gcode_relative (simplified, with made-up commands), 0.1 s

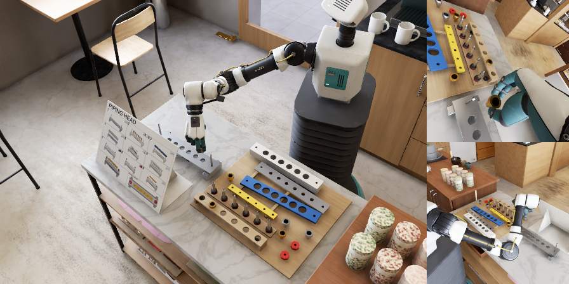R 512 -426 970, -1 1 -100, 92 39 0, 22, tips 15 27 124, 24 64 125, 6 63 126, -10 43 56, -22 42 51. Base. Camera 1489 112 2160, -62 -31 -73, -39 92 -6

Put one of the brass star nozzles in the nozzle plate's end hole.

G91 G1 X-2.3 Y-23.4 Z-6.5 A0.0 B0.0 C2.4 S6.7
